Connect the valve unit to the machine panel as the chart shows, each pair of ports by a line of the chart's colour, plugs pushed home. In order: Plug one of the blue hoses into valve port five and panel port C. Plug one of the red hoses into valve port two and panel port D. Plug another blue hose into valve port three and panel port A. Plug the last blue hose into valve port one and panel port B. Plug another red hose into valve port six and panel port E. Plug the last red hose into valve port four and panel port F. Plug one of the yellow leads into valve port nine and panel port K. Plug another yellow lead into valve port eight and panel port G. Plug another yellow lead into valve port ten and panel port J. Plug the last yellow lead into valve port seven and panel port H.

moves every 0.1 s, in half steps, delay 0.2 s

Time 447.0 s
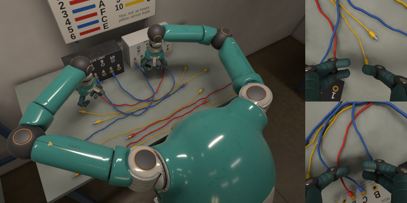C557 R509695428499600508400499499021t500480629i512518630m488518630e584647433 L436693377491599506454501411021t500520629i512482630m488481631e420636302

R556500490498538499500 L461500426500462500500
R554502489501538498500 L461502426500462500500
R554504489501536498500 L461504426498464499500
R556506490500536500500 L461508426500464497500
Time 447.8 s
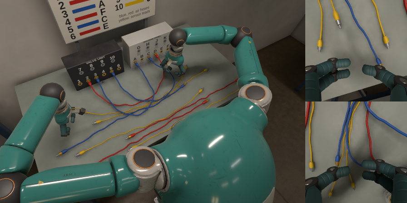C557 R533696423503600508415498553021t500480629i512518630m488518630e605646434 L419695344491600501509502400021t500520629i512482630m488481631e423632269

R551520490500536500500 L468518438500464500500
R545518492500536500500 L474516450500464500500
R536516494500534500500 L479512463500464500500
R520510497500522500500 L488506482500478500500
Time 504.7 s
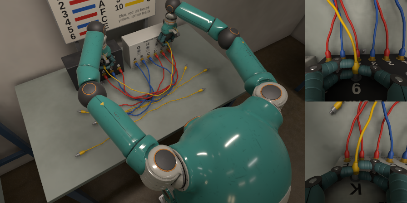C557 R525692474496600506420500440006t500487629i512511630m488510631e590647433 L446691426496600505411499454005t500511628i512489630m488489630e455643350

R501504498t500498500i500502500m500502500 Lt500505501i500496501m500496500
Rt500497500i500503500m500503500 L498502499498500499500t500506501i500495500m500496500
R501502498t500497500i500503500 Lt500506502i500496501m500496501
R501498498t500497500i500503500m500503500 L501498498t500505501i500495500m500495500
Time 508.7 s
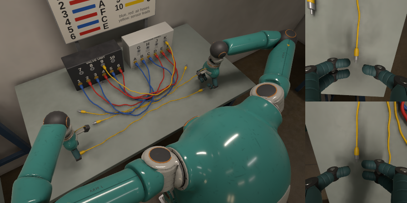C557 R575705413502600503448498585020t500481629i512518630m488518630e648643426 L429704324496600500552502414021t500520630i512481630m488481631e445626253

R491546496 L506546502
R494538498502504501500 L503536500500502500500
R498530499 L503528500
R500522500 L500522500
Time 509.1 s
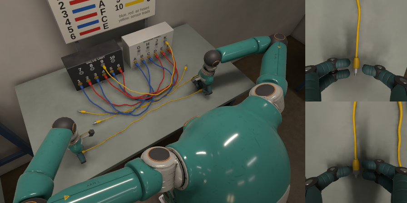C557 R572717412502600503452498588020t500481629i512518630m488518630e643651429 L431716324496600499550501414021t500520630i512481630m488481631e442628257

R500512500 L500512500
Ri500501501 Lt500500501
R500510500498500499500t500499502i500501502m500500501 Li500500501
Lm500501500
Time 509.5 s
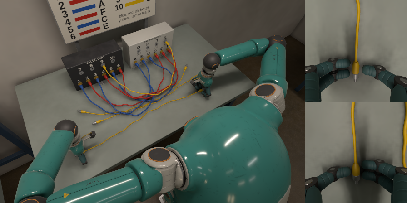C557 R572719412502600504453498588020t500482628i512518629m488518630e643652429 L431718324496600500550502413020t500519629i512482630m488481630e441629257

Rt500503502i500498502m500497501 Lt500496501i500503501m500504500
R500508500t500504502i500497502m500496501 Li500504501m500505500
Ri500496501m500496500 L499506502t500496501i500504501
Rt500503501i500496501m500495500 Lt500497501i500504501m500504500
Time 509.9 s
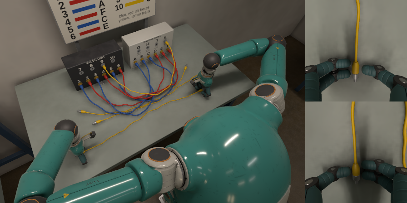C557 R572719412502600503453498588017t500483628i512517629m488517630e643653429 L431718324496600500550502413017t500518629i512483630m488483630e441629257

R501508498i500496501m500495500 Li500504501m500504500
Rt500497501i500496501m500499500 Lt500503501i500504501m500502501
Rt500499501i500500501m500499500 Lt500501500i500501500m500501500
Rt500504498i500498499m500497498 Lt500496498i500503499m500504498
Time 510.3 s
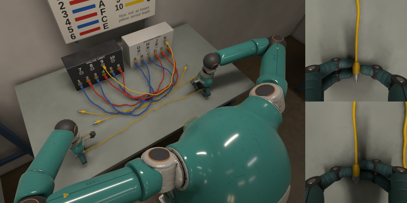C557 R572719412502600503453498588010t500486628i512513630m488513630e643653429 L431718325496600500550502413010t500515629i512487630m488487630e441629258

Rt500508496i500495498m500494497 Lt500490495i500505497m500506496
Rt500509495i500494497m500493496 L501504498t500490495i500506497m500507496
R503504500t500509496i500493497m500492496 L501502498t500490495i500507497m500508496
R501490498498498499500i500493498 L501488498
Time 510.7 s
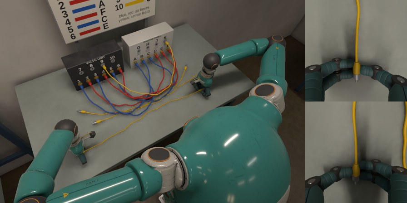C557 R572719412502600503453498588008t500487627i512512628m488512629e643653429 L431718325496600500550502413008t500514628i512489629m488489629e441629258

R501470498500494500500m500492497 L502470501500504500500
R496450499500482500500i500492497m500491497 L502452504500516500500t500490495i500508497m500509497
R493438500498468499500t500508496i500491496 L503440507500528500500
R485434504498464499500e490466503 L504434518500534500500
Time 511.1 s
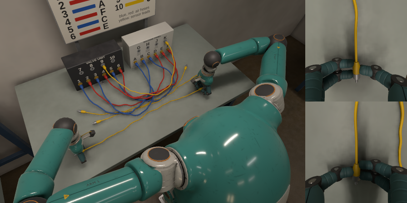C557 R572715412502600503449498586007t500488627i512512630m488512630e643651429 L431714325496600500548502412007t500513628i512489629m488489630e442628257

R474436509500464500500t500509496m500490495 L505432531500536500500
R464444513500462500500 L506440543498536499500
R457450516498462499500 L509448553498536499500
R450456519498464499500 L510458561498534499500
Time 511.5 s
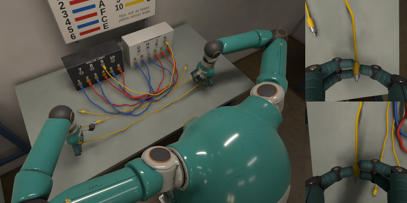C557 R567701413501600504428498569007t500488628i512511630m488511631e641645429 L432699330496600501523502403007t500513629i512489630m488489631e443627256

R445460520498464499500 L511464567500536500500
R443468521500464500500 L513470568500536500500
R441472522499464502500 L514472571500534500500
R438474522499462502500 L515474572500534500500e481510572
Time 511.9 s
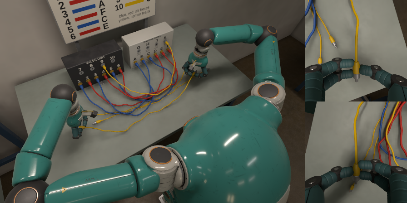C557 R556691417501600503411499546007t500488628i512511630m488511631e630643433 L435690344497600501496501400007t500513629i512489630m488489631e437631267

R436476521500462500500 L515478572500536500500e485508573
R436482518500464500500 L520480573500536500500
R434484517500464500500e441482500 L524486571500536500500
R434488514500462500500e442472496 L528490571500536500500
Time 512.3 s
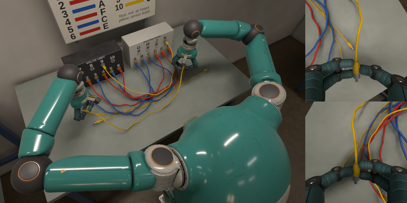C557 R542686422500600503402499519007t500488628i512511630m488511631e616643435 L438684359497600502469501405007t500513629i512489630m488489631e433634282

R433492511502462501500e440484494 L531496571500534500500
R431500507500464503500 L532500569500534500500
R431506507499464502500 L533508568500534500500
R430508509500464500500 L532508569500536500500
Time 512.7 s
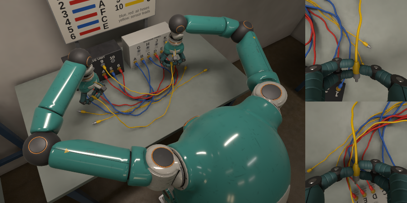C557 R527684425499600502400500491007t500488628i512511630m488511631e602640434 L444683375498600502445500417007t500513629i512489630m488489631e432636300

R433514511500464500500 L526516570500536500500
R439522520502462501500 L513524568500534500500
R448528532502464501500 L500528566502534501500
R458530539500466500500 L486528558502532501500e518508547
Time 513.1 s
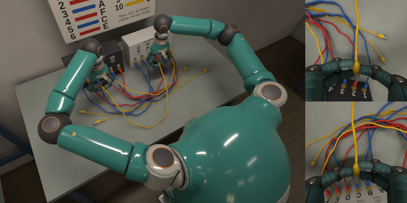C557 R512686427499600502407500463007t500488628i512511630m488511631e588642432 L450685391499600501424500435007t500513629i512489630m488489631e435640316

R468526541499472502500 L476524547500526500500e516508536
R476516537500484503500 L478514538502514501500
R482508532502494501500 L483508527
R490502517 L490500515
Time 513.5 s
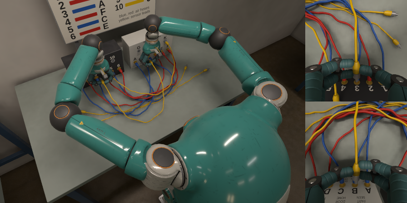C557 R503692436499600501418500443007t500488628i512511630m488511631e579644429 L447691403499600501412500452007t500513629i512489630m488489631e439643327

L497498505500500500500
L500500500m500509495
hold
hold
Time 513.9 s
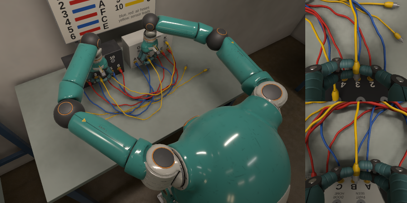C557 R501692439499600502419500442007t500488628i512511630m488511631e576645428 L445691405499600502412500453007t500513629i512489630m488489631e440643331

B509502500
B521506500
B529508499
B526506499
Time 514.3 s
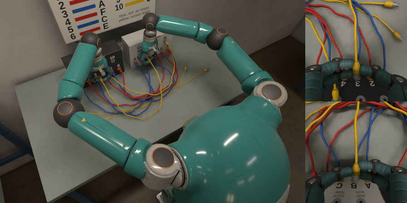C557 R501692440498600502418500442007t500488628i512511630m488511631e575645429 L444690406498600502412500453007t500513629i512489630m488489630e439644332

B513503500
hold
hold
hold
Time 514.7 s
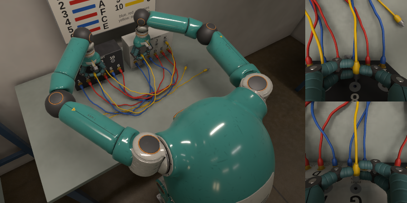C557 R493693447499600502418500442007t500488628i512511630m488511631e568645436 L437692414499600501412500453007t500513629i512489630m488489630e432644339

hold
hold
hold
hold
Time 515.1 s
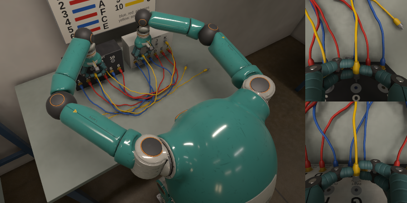C557 R493693447499600502418500442007t500488628i512511630m488511631e568645435 L437692413499600502412500453007t500513629i512489630m488489630e432644338

hold
R499500502
R499500502 L499500502
R494500508502498501500 L496500509503500502500
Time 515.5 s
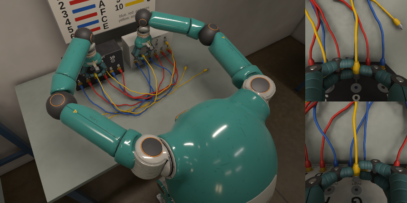C557 R494692446499600502418500442007t500488628i512511630m488511631e568645435 L437691413499600502412500453007t500513629i512489630m488489630e432643338

R488500516503496502500 L493500517505500503500
R490500515 L494500515503500502500
R493500510 L495500511
R495500507 L495500507
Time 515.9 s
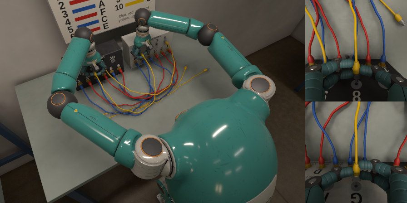C557 R492692449498600503419500441007t500488628i512511630m488511631e567645435 L436691415497600504412500453007t500513629i512489630m488489630e433644339

R497500505 L497500505
R497500505 L495500507t500491495i500509495
R495500507 L495500507
L495500507
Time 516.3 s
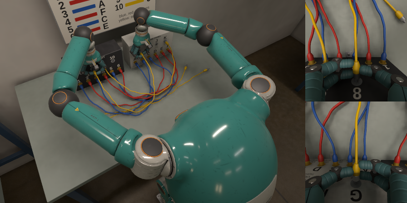C557 R491692450498600503419500441007t500488628i512511630m488511631e566645434 L435691417497600504412499453007t500513629i512489630m488489630e433644341

L497502505
hold
hold
hold
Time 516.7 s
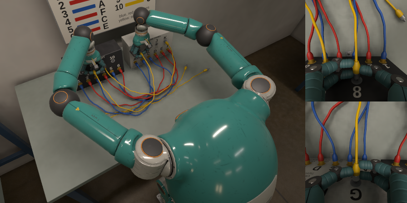C557 R491692450498600503419500441007t500488628i512512630m488511631e565645434 L435691417497600504412499453007t500513629i512489630m488489630e434644341

R498500506500498500500t500514491i500487493m500486492 L495500504500502500500t500486491i500512492m500513492
R497500508t500517489i500485491m500484490 L494500505498504499500t500483489i500514491m500515490
R495502511500498500500i500484491 L493500510t500482489i500516491m500516490
R491502513 L491502513
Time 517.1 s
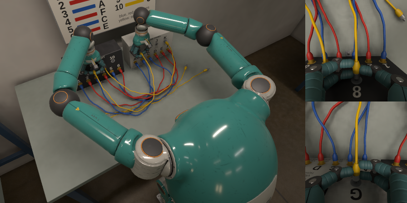C557 R491692450498600503420500440006t500488628i512511630m488511630e565645434 L435691417497600504411499454006t500513629i512489629m488489630e434644341

R488502516 L488502516
R489502519 L486502520
R489502519
Lt500482487m500516491
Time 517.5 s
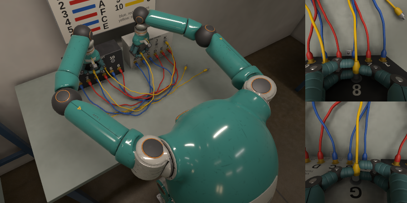C557 R490692452498600503420500439006t500488627i512511630m488511630e564645433 L434691418497600504411499455006t500512629i512489630m488489630e435644343

hold
hold
R497502505t500515491i500486492m500486491 L495504507t500491494i500508496m500509496
R500502500t500507496i500493496m500493495 L499504502t500500501i500501500m500501500
Rt500498501i500501500m500502499 L500504500t500502500i500499500m500499500
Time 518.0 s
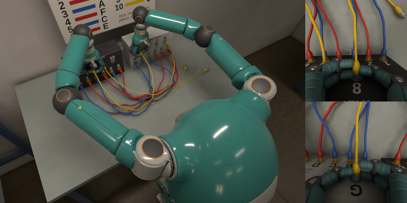C557 R490692452498600503421500439006t500488627i512511630m488511631e563645432 L434691419497600503411499455006t500512629i512489630m488489630e435644344

Rt500495502i500504500m500505500 Lt500502500i500498500m500497500
R500502500t500495502i500505500 L497502500t500502499i500497499m500497499
R501498498t500494502i500506500m500505500 L498498499t500499500i500500499m500500499
R505480493 L503482492t500504500i500495500m500495500
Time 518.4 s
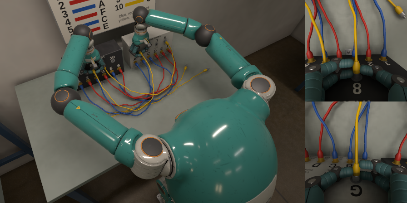C557 R490692452498600504420500440010t500486628i512513630m488513630e564645433 L434691419497600504411499455010t500515629i512487630m488487631e435644343

R510462485i500502500 L509462484i500495500m500496500
R520454468500504500500t500499500 L519454469500498500500i500496501
R532456451500508500500 L528458456500492500500
R541466446500518500500e542482517 L527470455500480500500t500501501
